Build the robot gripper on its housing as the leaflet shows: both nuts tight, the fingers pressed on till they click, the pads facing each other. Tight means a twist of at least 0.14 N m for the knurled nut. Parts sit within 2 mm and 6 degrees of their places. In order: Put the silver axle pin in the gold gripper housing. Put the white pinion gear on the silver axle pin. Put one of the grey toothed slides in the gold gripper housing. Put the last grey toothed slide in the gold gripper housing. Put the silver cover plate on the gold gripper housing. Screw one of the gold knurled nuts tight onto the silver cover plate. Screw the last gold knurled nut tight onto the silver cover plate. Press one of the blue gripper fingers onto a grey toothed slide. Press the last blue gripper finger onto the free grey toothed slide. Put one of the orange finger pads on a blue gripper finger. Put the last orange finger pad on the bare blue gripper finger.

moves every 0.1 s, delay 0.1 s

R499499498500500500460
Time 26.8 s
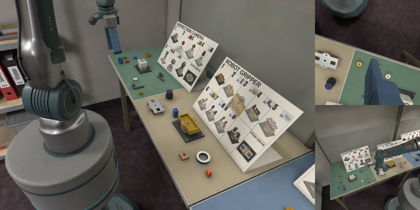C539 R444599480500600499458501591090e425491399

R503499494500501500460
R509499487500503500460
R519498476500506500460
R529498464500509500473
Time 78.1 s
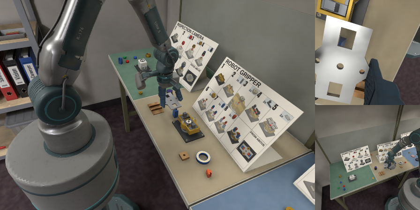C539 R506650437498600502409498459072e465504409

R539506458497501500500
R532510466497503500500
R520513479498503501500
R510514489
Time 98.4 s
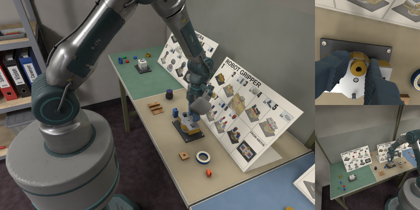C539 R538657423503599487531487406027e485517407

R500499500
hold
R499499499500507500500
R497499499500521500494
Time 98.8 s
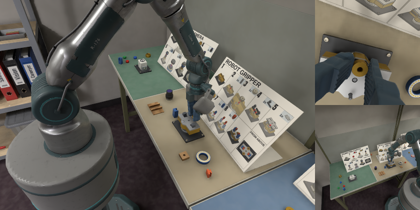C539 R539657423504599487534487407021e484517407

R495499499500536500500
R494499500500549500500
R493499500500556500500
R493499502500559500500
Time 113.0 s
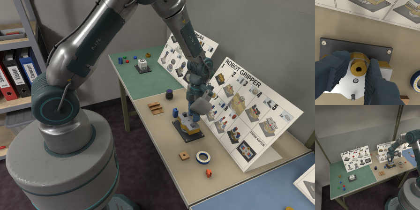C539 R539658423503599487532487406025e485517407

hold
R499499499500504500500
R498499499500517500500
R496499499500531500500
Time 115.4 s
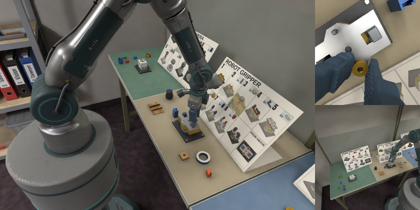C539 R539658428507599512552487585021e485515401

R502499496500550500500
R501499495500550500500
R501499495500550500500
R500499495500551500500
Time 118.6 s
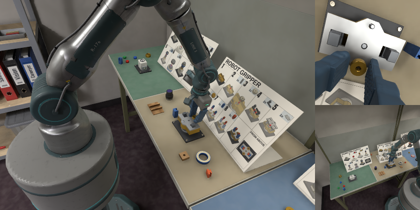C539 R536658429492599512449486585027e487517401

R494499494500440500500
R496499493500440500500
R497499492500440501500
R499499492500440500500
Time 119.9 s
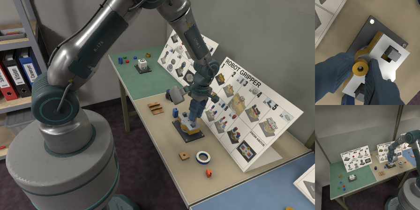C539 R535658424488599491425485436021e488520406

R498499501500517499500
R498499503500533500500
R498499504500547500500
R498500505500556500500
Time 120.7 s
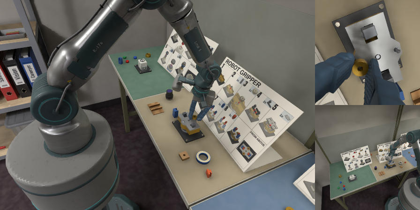C539 R535658428487599506413486547021e488519402

R504499503500560500500
R505499502500560500500
R505499500500560500500
R505499499500560500500
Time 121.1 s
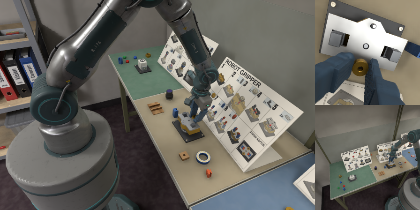C539 R537658429495599513470486594021e487518401

R505499498500558500500
R504499497500555500500
R503499497500552499500
R502499497500549500500
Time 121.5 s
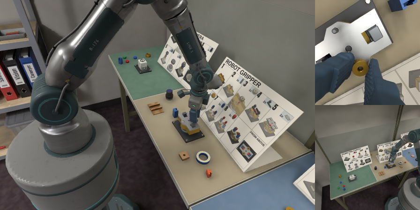C539 R539658428506599512551487585021e485516401

R501499497500548500500
R501499497500549500500
R501499497500550499500
R500499496500551499500
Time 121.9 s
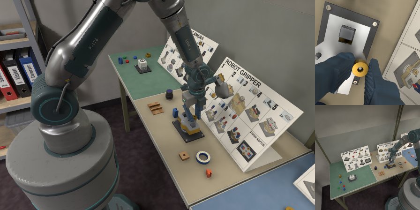C539 R540658427512599505594488532021e484515403

R499500495499552500500
R499500495499547500500
R498500496500540500500
R498500497500526499500
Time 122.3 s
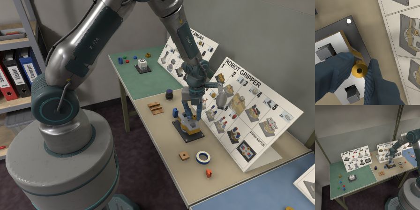C539 R540658425512599495592487463021e484516406

hold
R499500499500503500500
hold
hold
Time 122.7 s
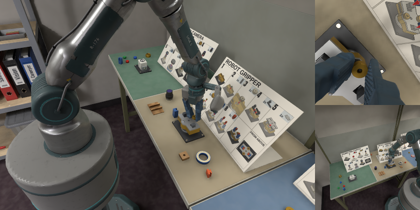C539 R540658425511599492581487443020e484516406

R499500499500500500514
R499500499500500500507
hold
hold
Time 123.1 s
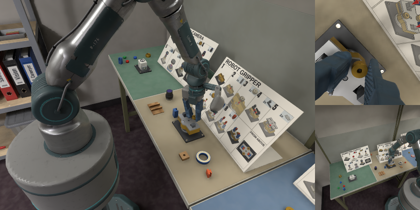C539 R540658424511599492581487443032e484516406

hold
hold
hold
hold
R500490500
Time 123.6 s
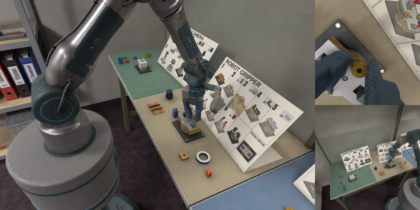C539 R540658424511599492581487443027e484516406

R500480500500499500540
R500466499501498498540
R500455499502494496540
R501444500502484493540
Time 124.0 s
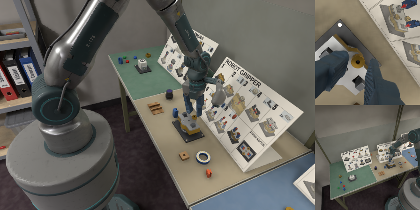C539 R541646424514599494583485446046e476509402

R501439501501473491524
R501439502499463489500
R501442502496458487500
R502447501493456486500
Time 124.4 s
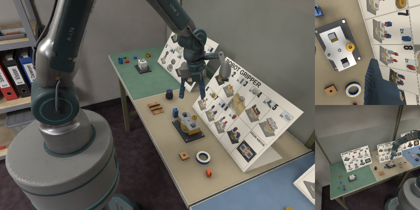C539 R541624425527596503595474484070e462499395

R502451501491455486500
R502454502489456485500
R502455502487457484500
R501455502485458483500
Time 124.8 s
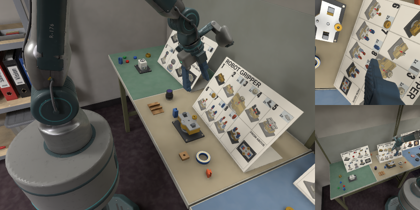C539 R543604426542590512577457547070e446492388

R501455501484459482500
R501454502483461480500
R502453502481462479500
R502449503479463477500
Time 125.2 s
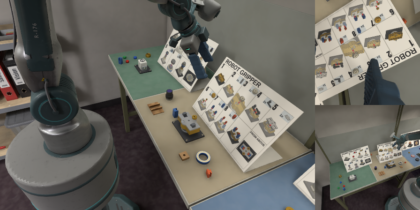C539 R543585427556580521524460589070e432489381

R502446504479466476500
R502446505481472478500
R503450507485479481500
R505463510491486486500
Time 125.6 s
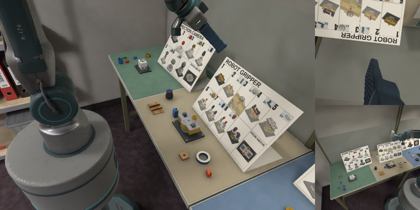C539 R545564429569567528472489595070e420488376

R506477513495491492500
R507489515497494496500
R507496515499496498500
R503499509500498499500
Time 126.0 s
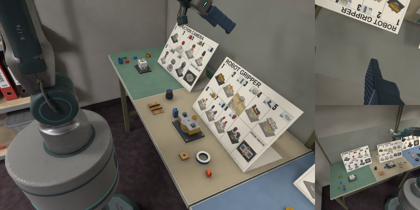C539 R548556434572562532459500591070e419488376

hold
hold
hold
hold
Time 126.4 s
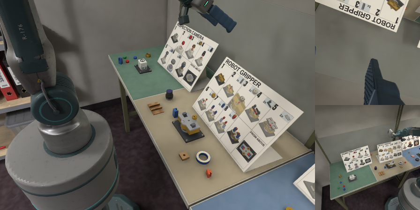C539 R549556436572561533458500591070e420488376

R500499500
B501502500
B502507500
B505515500
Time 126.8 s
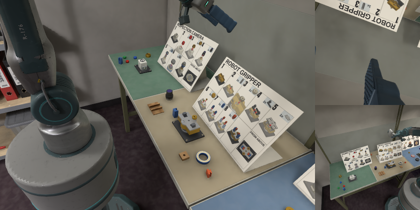C539 R549556436572561533458500591070e420488377

B508524500
B511532500
B513539500
B515545500
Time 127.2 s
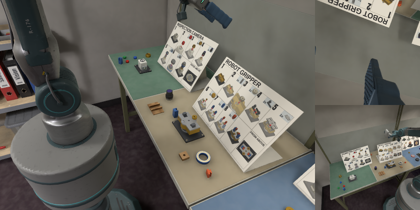C539 R548556448572561533458500591070e419488386

B517552500
B519557500
B520562501
B521565501
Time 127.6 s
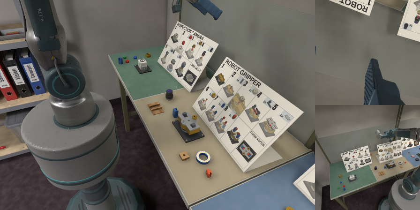C539 R545556471572561533458500591070e417488408

B523568500
B523569500
B523570500
B523570500
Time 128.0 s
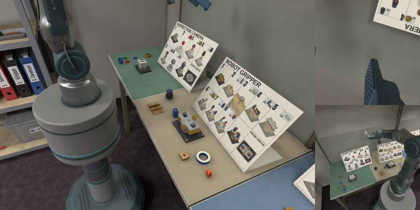C539 R541556505572561533458500591070e412488445

B523568500
B522565500
B520561501
B519557501
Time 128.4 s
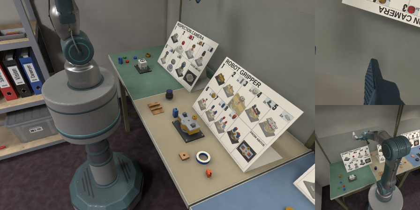C539 R538556531572561533458500591070e410488467

B517552500
B515546500
R499499498 B513539500
B511532500
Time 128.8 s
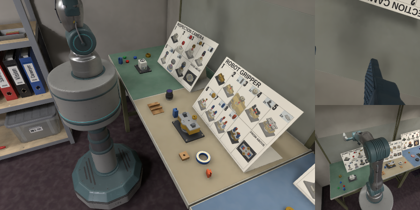C539 R535556553572561533458500591070e407488491

B508524500
B505516500
hold
hold
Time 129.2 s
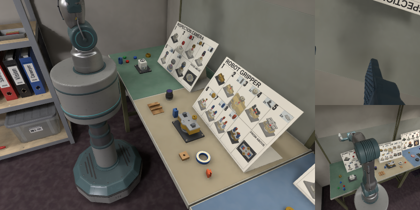C539 R534556563572561533458500591070e406488502

hold
hold
hold
R502506501494498504480
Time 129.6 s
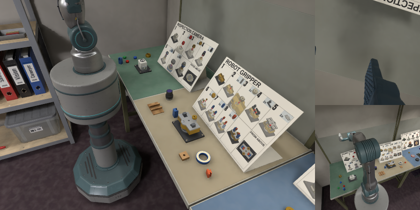C539 R534556562572561533458500591070e406488502

R506515503487495509500
R512528506479491516500
R516537508472488522500
R518542508467486526500
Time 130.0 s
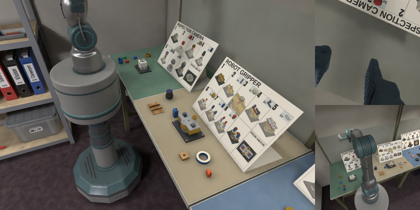C539 R538564564557579524448512585050e415489507

R518542507465485527500
R516541506467487527500
R514537505470489525500
R510528504476493520500
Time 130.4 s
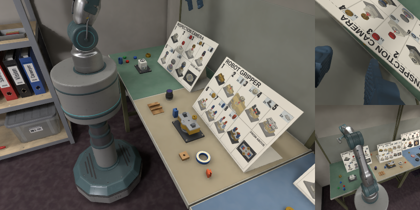C539 R546581567520597488426523563050e447500525

R506518502484496513500
R502508499492498506500
R499502498
hold
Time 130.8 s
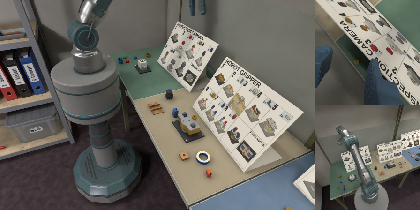C539 R549588568505595470418521554050e465515538

R499499499500500500500
hold
hold
R492502503498497502480
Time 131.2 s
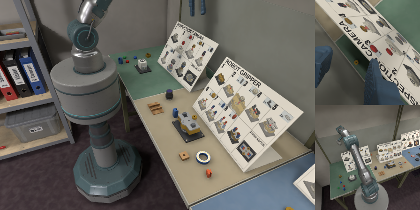C539 R549589568505595469418521553050e465516538

R483506507496493504500
R471513514492487506500
R461519518489482509500
R453524522487478511500
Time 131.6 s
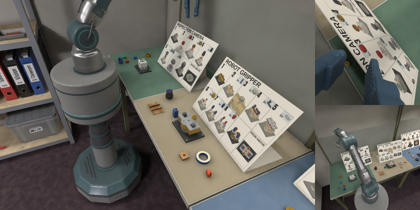C539 R541593572503593462410519540030e463515541

R452526523486476512500
R455525522486476512500
R459525521487478511500
R462526520487479511500
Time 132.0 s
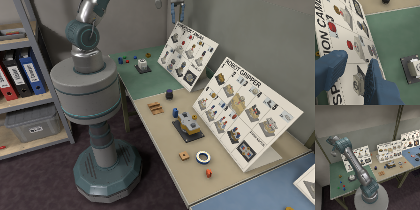C539 R522604582504584446400508504030e457517552

R464527520486480511500
R467530520486480511500
R470531519486481511500
R475533518486483510500
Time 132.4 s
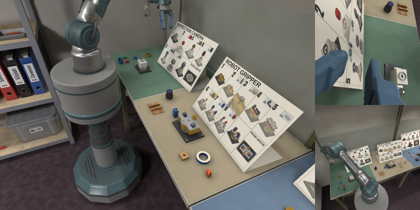C539 R506618592511571430405487471030e451527568

R479534516486485510500
R484536514487487510500
R489537511488490509500
R495539509489492508500
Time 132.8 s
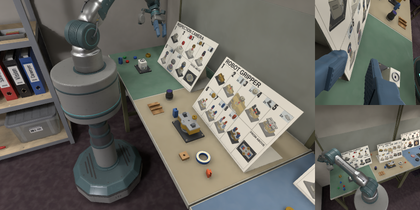C539 R500631598516559421414469459030e450539578

R499541506489494507500
R503540502490497507500
R506537499492500506500
R508528497495501504500
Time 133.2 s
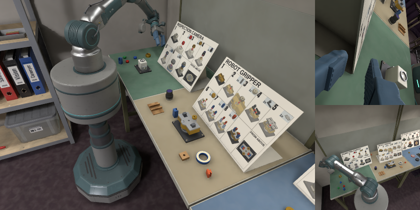C539 R500648601516548414421454460030e452560588

R506518496498501502500
R503507496
R500501497500500500500
R500499499
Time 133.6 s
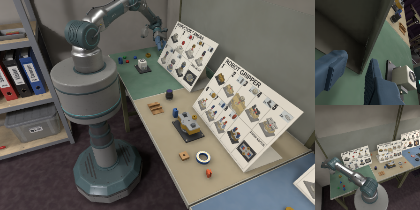C539 R502655600513546412422450462030e455571589

hold
hold
R499498498
hold
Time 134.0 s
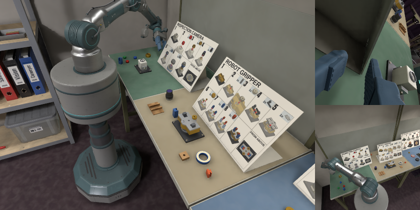C539 R502655601513546412422450462030e455572589

R499499495
R499500489
R501500483
R503500480
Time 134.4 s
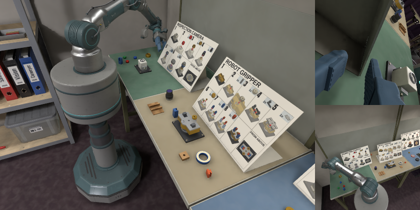C539 R502655598513545412422450462030e455570589

R505500480
R507500481
R508500481
R509500481
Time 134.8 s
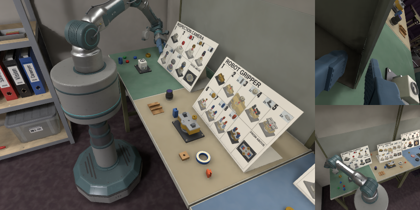C539 R505656590513545412422450462030e457565586

R508500483
R507501486
R505500490
R505499492
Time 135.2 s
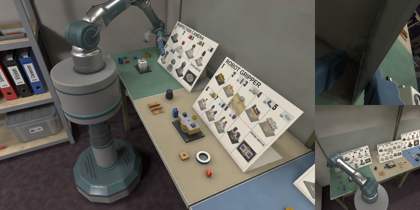C539 R508657584513546412422450462030e460563584

R503499495
R501499497
hold
R500499499500499500470
hold
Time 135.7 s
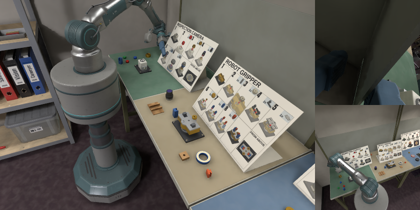C539 R509657583513546412422450462030e461562583

hold
hold
hold
hold
hold
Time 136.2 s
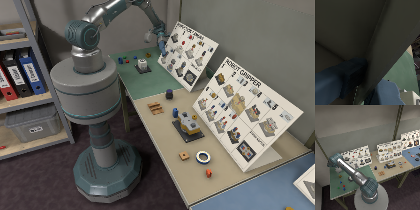C539 R509657583514545412422450462002e461562583

hold
hold
R499499498
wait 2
R497498497
R495498496
R494498496
R495498496
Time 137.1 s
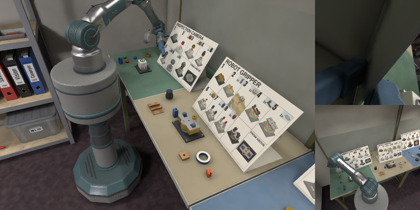C539 R508657582515546412423450461002e460561583

R496499497
hold
R499498499
hold
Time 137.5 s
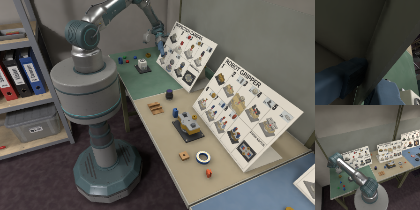C539 R507657581514546412422450461002e460560583

hold
hold
R494499496
R489499494500501500500
R486498493
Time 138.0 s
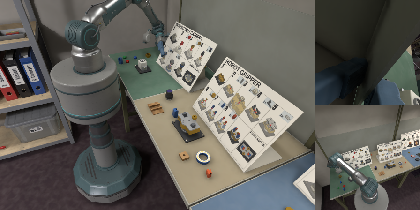C539 R506657581515546412422450461002e459559583

R486498493
R487498494500501501500
R488499494
R493499496
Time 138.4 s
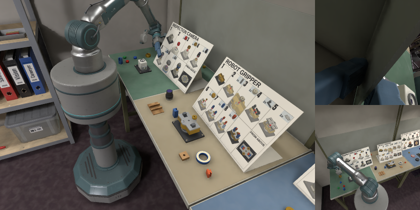C539 R501657579514546412422450462002e458556583

hold
hold
R499498499500501500526
hold
hold
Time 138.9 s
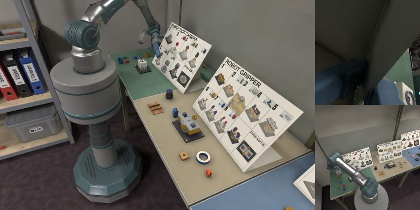C539 R499657578514546412422450462005e457555583

hold
R499499499
R496498503
R491497508
